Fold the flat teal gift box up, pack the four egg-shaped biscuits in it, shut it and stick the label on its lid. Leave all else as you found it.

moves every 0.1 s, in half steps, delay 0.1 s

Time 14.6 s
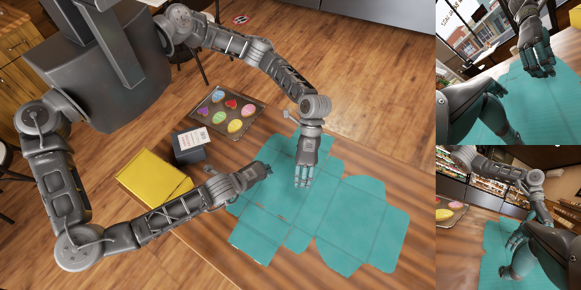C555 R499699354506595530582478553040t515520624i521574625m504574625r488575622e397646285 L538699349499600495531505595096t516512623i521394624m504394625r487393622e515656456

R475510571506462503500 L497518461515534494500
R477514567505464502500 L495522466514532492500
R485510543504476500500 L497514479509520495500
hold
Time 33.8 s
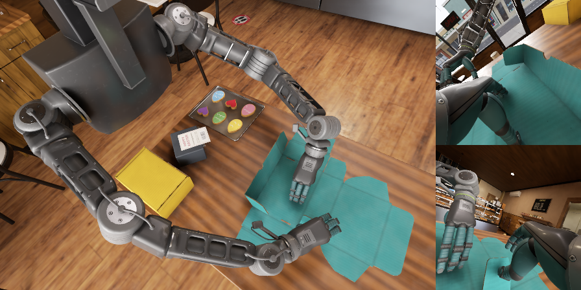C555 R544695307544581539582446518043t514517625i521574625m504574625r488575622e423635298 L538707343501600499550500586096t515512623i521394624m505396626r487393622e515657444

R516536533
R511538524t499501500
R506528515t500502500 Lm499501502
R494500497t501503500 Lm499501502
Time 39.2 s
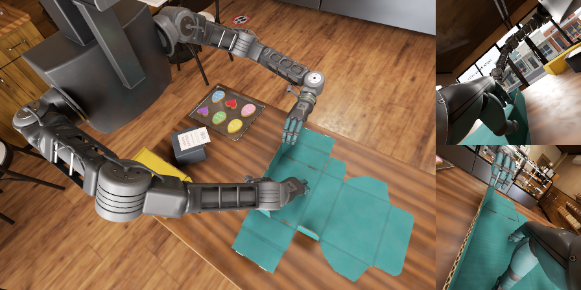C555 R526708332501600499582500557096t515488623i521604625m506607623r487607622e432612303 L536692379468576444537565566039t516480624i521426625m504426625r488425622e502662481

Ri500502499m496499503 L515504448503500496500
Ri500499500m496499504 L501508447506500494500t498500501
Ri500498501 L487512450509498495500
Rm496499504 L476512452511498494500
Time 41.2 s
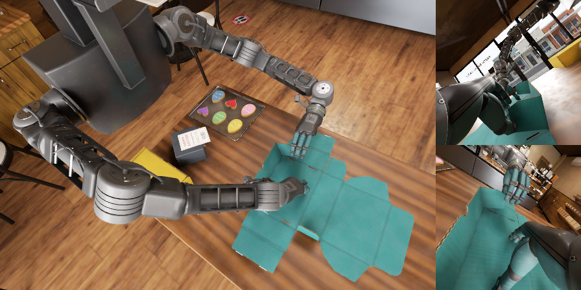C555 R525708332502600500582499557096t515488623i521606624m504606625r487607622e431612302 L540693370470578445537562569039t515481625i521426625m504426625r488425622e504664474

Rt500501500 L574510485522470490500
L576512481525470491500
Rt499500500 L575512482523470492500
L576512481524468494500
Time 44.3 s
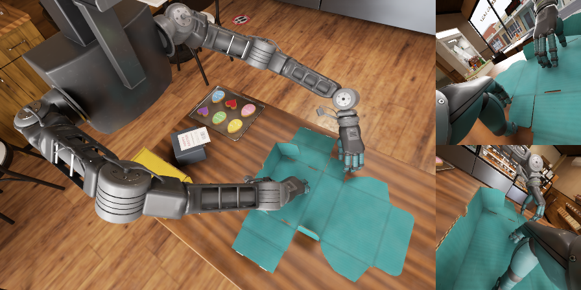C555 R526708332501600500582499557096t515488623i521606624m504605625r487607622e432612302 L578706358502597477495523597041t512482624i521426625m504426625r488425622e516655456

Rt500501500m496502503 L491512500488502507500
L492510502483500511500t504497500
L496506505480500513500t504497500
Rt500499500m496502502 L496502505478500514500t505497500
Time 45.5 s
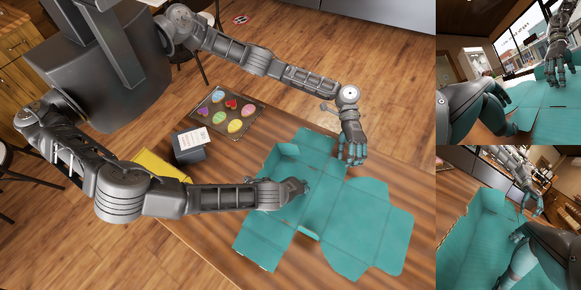C555 R526707332502600500582499557096t515487623i521606624m504606625r487607622e431612302 L578701360481581445487554583043t514484625i521426625m504426625r488425622e513661452

L488478486
L484478484t508489499
L481476478
L477476471t508488499
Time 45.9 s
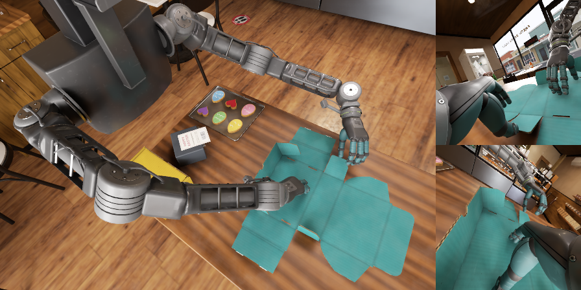C555 R526707332502600500582499557096t515487623i521606624m504606625r487607622e431612302 L578696358481581445487553584043t514484624i521426625m504426625r488425622e513660454

L471476463t508487499
Rm496504501 L465486457e499502498
L462502452t506488498
L461518450
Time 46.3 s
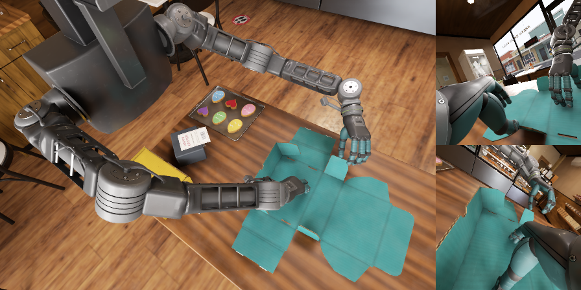C555 R526707332502600500582499557096t515487623i521606624m504605625r487607622e431612302 L574689353481581445487553584030t523471623i521426625m504426625r488425622e513659454

Rm496504501 L466522455t496504502
L470520462t494510503
L474510464t494508502
Rm496501502 L476512465t494508501
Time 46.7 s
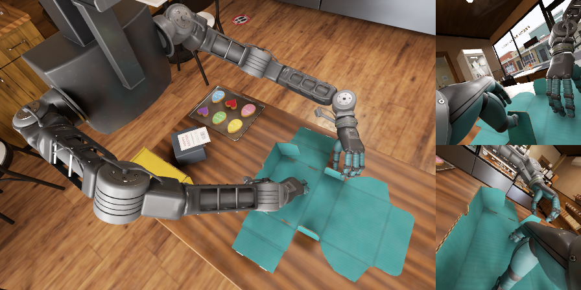C555 R525708332501600499582499557096t515487623i521606624m504608625r487607622e431612302 L567693343480581445487554583032t520473624i521426625m504426625r488425622e511662450

Rm496501502 L477518467t495507501
Rm496500502 L479526470t496505501
L478536473
Rt500501500 L484536479t498502500
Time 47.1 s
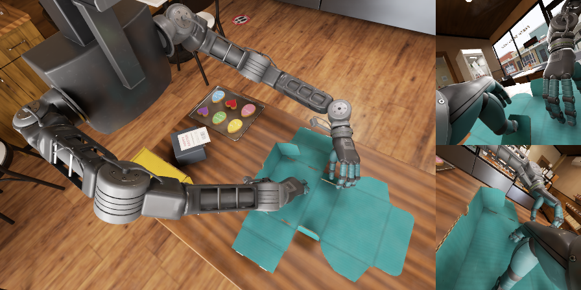C555 R525708332501600499582499557096t515487623i521606624m504608625r487607622e431612302 L563697336480581444487554583040t514481625i521426625m504426625r488425622e509664446

Rm496500502 L490526490
L504500507t501501499
Rm496499502 L516464530t501500499
Rt499500500 L529450545e520478537
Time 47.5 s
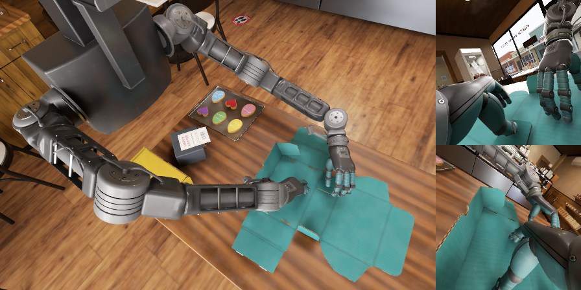C555 R525708332501600499582499557096t515488623i521606624m504608625r487607622e431612302 L562700335480581444487554583041t513482624i521426625m504426625r488425622e509664446

Rm496498502 L533462552t501499500
L532486553
Rt500501500 L532504555
L525512546505506497500
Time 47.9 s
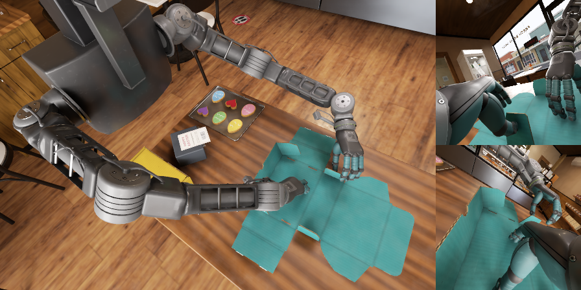C555 R525708332501600500582499557096t515488623i521606624m504607625r487607622e431612302 L569693346480581444487554583040t514481624i521426625m504426625r488425622e512661452

Rm496498503 L510508522513518491500
Rt500501500 L496502502517526486500
L493502495519528485500
Rt500499500 L490502499520528482500
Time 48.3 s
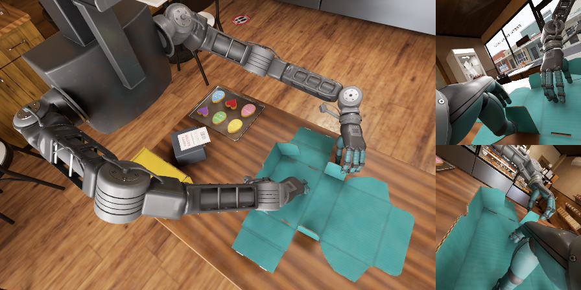C555 R526707332501600500582499557096t515489623i521606624m504607625r487607622e431612302 L571694350480587454502547588040t514481624i521426625m504426625r488425622e516656447

L490502499519528480500
L489502497516528480500
L489502497516528480500
L490502499515528478500
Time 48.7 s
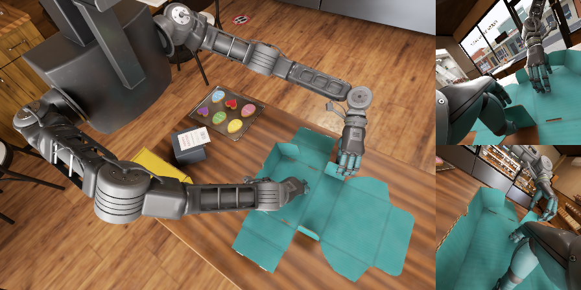C555 R526707332502600500582499557096t515487623i521606624m504607625r487607622e431612302 L569695350485594469526534590040t514481624i521426625m504426625r488425622e518651442

L488502500513528477500
L487502498511528478500
L487504498510528476500
L490502499508522482500
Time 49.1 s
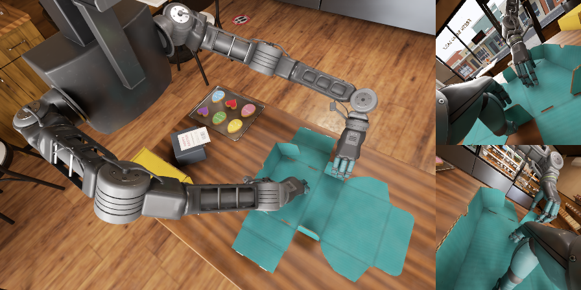C555 R525707332502600500582499557096t515487623i521606624m504607625r487607622e431612302 L568695350496598480549520585040t514481624i521426625m504426625r488425622e520648438

L495502503504510491500
hold
L499502503500500500500
hold
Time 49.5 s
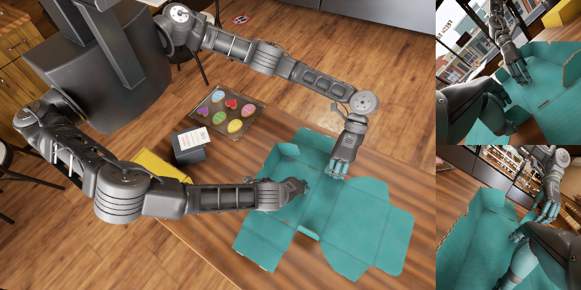C555 R526707332502600500582499557096t515487623i521606624m504607625r487607622e431612302 L567696350501598483556514582040t514481624i521426625m504426625r488425622e520647438

Rm497498502
Lt501495500i500505500m500505500r500505500
hold
Li500505500m500505500r500505500
Lt500496500i500505500m500505500r500505500
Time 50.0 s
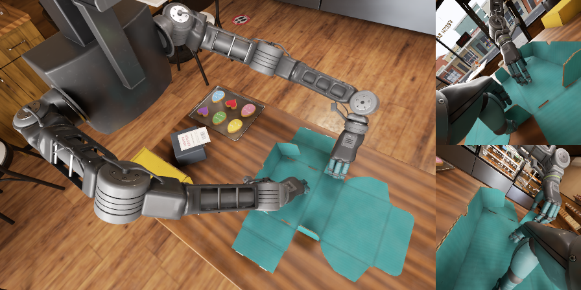C555 R526707332502600500582499557096t515487623i521606624m504607625r487607622e431612302 L567696350501598482556514582031t515477624i521431625m504430625r488430622e520647438

Li500505500m500505500r500505500
Lt500497500i500505500m500505500r500505500
Lt500496500i500505500m500505500r500505500
Lt500496500i500505500m500505500r500505500
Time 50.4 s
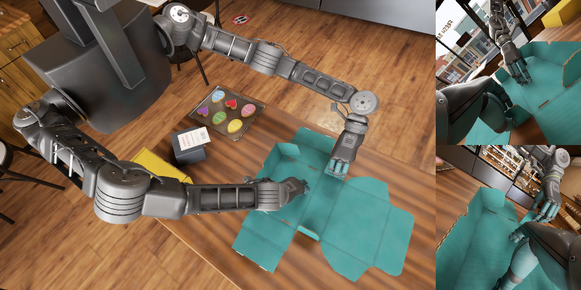C555 R526707332502600500582499557096t515487623i521606624m504607625r487607622e431612302 L567696350501598482556514582022t515473624i521437625m504436626r488436622e520647438

Lt500496500i500505500m500506500r500506500
Lt500496500i500505500m500506500r500506500
Lt500496500i500505500m500506500r500506500
Lt500496500i500506500m500506500r500506500
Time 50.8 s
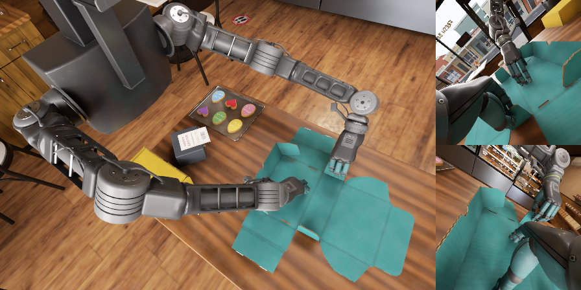C555 R526707332502600500582499557096t515487623i521606624m504607625r487607622e431612302 L567696350501598482556514582010t515468624i521443626m504444626r488443622e520647438

Lt500496500i500506500m500505500r500505500
Lt500495500
Rm496497501 Lt500495500
Lt500497499i500503499m500502499r500505500
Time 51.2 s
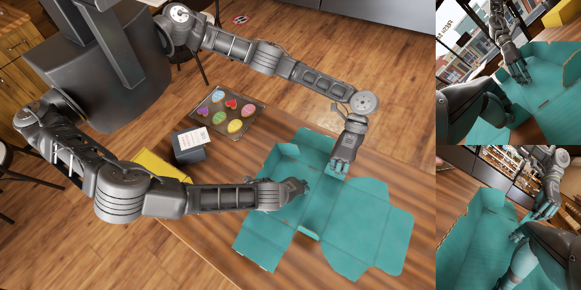C555 R526707332502600500582499557096t515487623i521606624m504607625r487607622e431612302 L567696350501598482556514582001t515465625i521449626m504449626r487448622e520647438

Rm496497502 Lt500493497i500505498m500503498
Lt501488496i499508497m500505498r500503498
L497500504t501486495m500504498r501504498
L494496506499500498500
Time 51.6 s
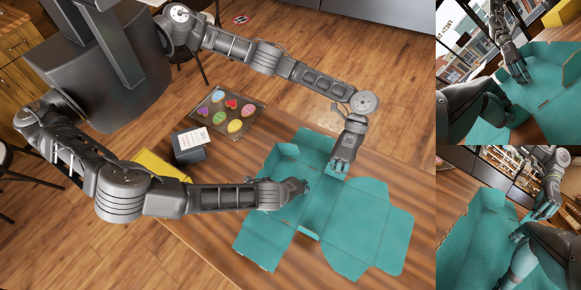C555 R526708332501600499582499557096t515487623i521606624m504607624r487607622e432612302 L567696350501598483556514582000t515464624i521451625m504450625r487451622e520647438

Rt501501500 L489492508498500496500r501503499
Rm496497503 L482490512497500495500e501504540
L477490517497500495500
Rm497496504 L474490519495500496500
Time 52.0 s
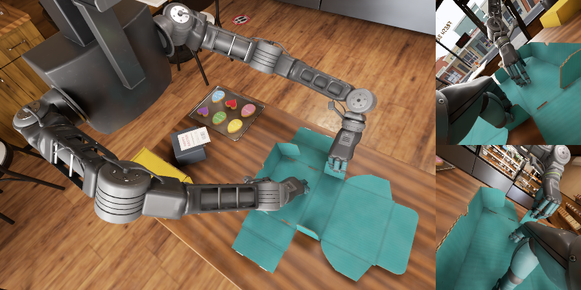C555 R526708332501600499582499557096t515488623i521606624m504607624r487607622e432612302 L565694351504598481557513581000t515464624i521451625m504450625r487451622e520649445

L468494520494500494500
L465496524494500494500
Rm496497503 L462502526496500493500
Rt499500500 L462506526496500493500t505486496
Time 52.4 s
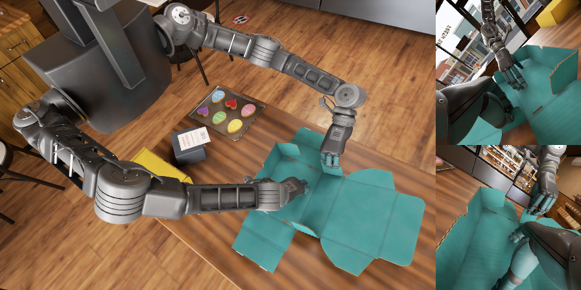C555 R526707332502600500582499557096t516488623i521606624m504606626r487607622e431612302 L560693355509597477557514581000t513464624i520451625m504450625r487450622e518651456

Rm496497502 L462512526494500494500
L463518525494500494500
L463522525496500493500
L465526524497498495500
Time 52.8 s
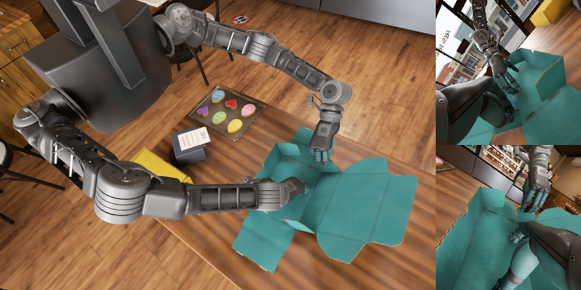C555 R526707332502600500582499557096t515488623i521606624m504606626r487607622e432612302 L554694359515595473558513580000t513464624i520451625m504450625r487450623e515653466

Rm495498502 L469530522497498495500t507486495r501504498
L476530518497500495500
L481526515498500496500
L485522510
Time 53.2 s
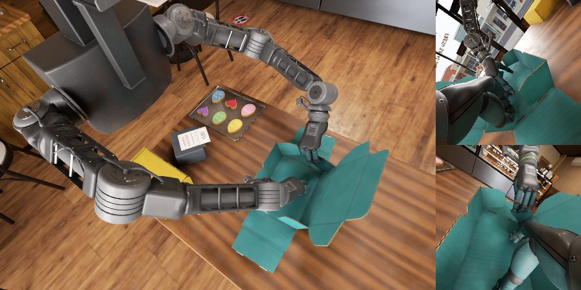C555 R526707332502600500582499557096t515488623i521606624m504606626r487607622e431612302 L550698362520593470559513580000t513464624i520451625m504450625r488449622e513654472

L489520508500500500500
hold
Rm495498501
hold
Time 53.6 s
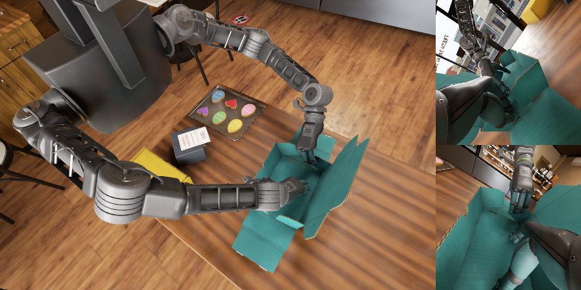C555 R526708332502600500582499557096t515488623i521606624m504606625r487607622e431612302 L548700362521593469559513579000t514464624i520451625m504450625r488450622e512654473

hold
Rm496498502 L492510498501484502500t507482494i500507497r501505497
L488512491501470502500t508471487i499514493m501507496r501507497
Rm496498503 L486516487501464502500t509463480i498519490m501510495r501508496
Rt501499500 L488516486501462502500t509463480e498500508
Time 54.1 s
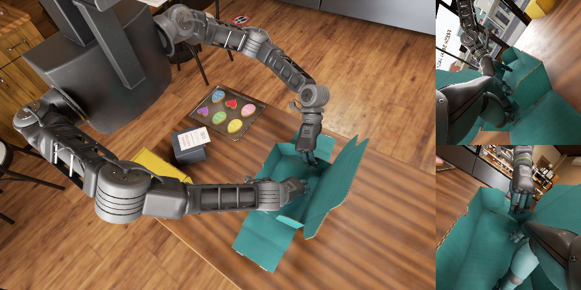C555 R526708332501600500582499557096t515488623i521606624m504607624r487607622e432612302 L547700360525593472549513586000t514463624i521451625m504450625r487449622e511655475

L490516485501462502500i498520490m501511495e497502504
L492516486499462503500
L494514485500462504500m502511494r502509495
Rm496497503 L496514484502462504500
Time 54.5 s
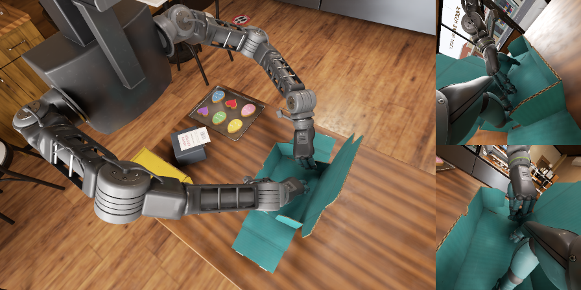C555 R525708332501600500582499557096t515487623i521606624m504607625r487607622e432612302 L545701356531593479525513596000t514462623i521451625m502450626r487449622e511656474

L499512485501460502500
L499510485501460502500
L501510486499460503500
L502510487499464503500
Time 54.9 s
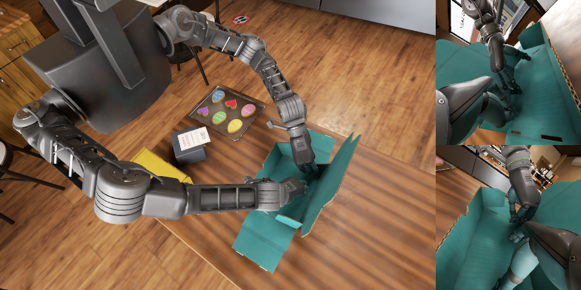C555 R525708332502600500582499557096t515487623i521606624m504607625r487607622e431612302 L545702352535593488499513599000t514462623i521451625m502450625r487448622e507663469

Rm496497503 L502514495501474502500
Rm496496503 L502520504
L500524509
L500526509
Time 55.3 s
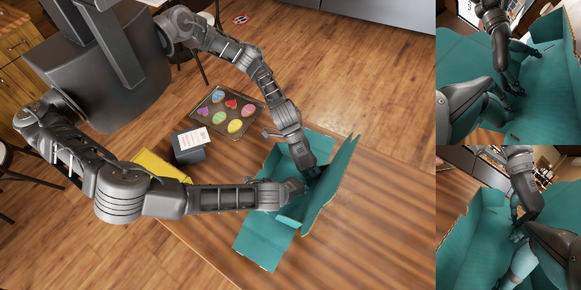C555 R525707332502600500582499557096t515487623i521606624m504607625r487607622e431612302 L545703350536593493486513598000t515462623i521451625m502450625r487448622e505666466

hold
L503518510501498502500i498522489m503512494r502507496
hold
hold
